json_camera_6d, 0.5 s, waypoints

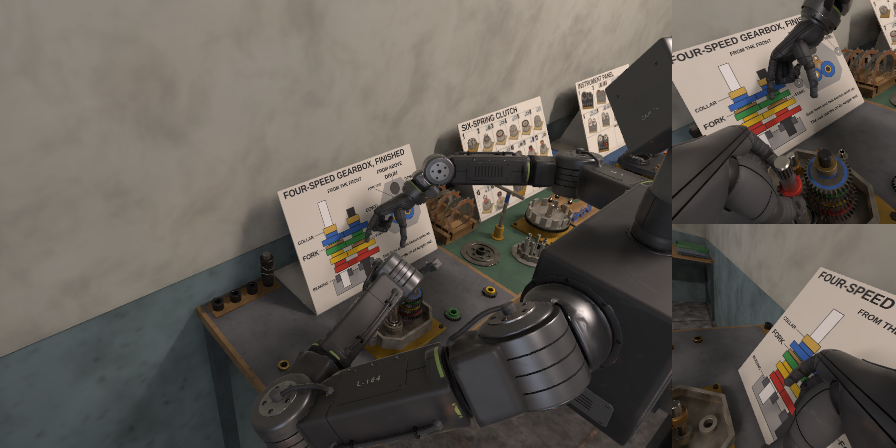R 113 38 1130, -11 98 18, -98 -13 14, 48, tips 13 -2 105, 13 81 105, 6 36 62, -9 34 55, -18 33 50. L 124 146 1013, 34 64 69, 49 51 -71, 12, tips 13 -22 105, 12 -56 105, 6 -37 54, -8 -36 48, -18 -35 44. Base. Camera 825, 3 -82 -57
{"right": {"position": [0.113, 0.038, 1.130], "rotation": [-0.162, 0.156, -0.974, -0.981, -0.133, 0.142], "gripper": 0.048, "thumb": [0.013, -0.002, 0.105], "index": [0.013, 0.081, 0.105], "middle": [0.006, 0.036, 0.062], "ring": [-0.009, 0.034, 0.055], "little": [-0.018, 0.033, 0.050]}, "left": {"position": [0.124, 0.146, 1.013], "rotation": [0.805, -0.578, 0.135, 0.486, 0.512, -0.708], "gripper": 0.012, "thumb": [0.013, -0.022, 0.105], "index": [0.012, -0.056, 0.105], "middle": [0.006, -0.037, 0.054], "ring": [-0.008, -0.036, 0.048], "little": [-0.018, -0.035, 0.044]}, "base": [0.000, 0.000, 0.000]}

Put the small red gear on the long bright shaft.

{"right": {"position": [0.113, 0.038, 1.130], "rotation": [-0.162, 0.156, -0.974, -0.981, -0.133, 0.142], "gripper": 0.048, "thumb": [0.013, -0.002, 0.105], "index": [0.013, 0.081, 0.105], "middle": [0.006, 0.037, 0.061], "ring": [-0.009, 0.034, 0.055], "little": [-0.018, 0.033, 0.050]}, "left": {"position": [0.123, 0.196, 1.047], "rotation": [0.805, -0.577, 0.136, 0.487, 0.514, -0.706], "gripper": 0.000, "thumb": [0.014, -0.036, 0.101], "index": [0.015, -0.042, 0.101], "middle": [0.006, -0.037, 0.053], "ring": [-0.008, -0.036, 0.047], "little": [-0.018, -0.035, 0.043]}, "base": [0.000, 0.000, 0.000]}
